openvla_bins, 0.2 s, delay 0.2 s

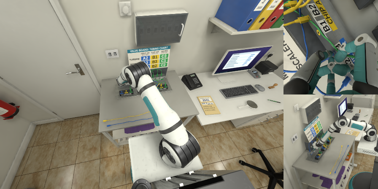R -116 -161 1093, 21 -20 96, -97 9 23, 14, tips 0 -4 146, 26 -9 108, 16 21 108, -7 13 146, 20 7 93. Base. Camera 1732, 0 -59 -81

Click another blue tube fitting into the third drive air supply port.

128 126 126 129 124 131 18 128 128 128 128 128 128 128 128 128 128 128 128 128 128 128 128 128 128
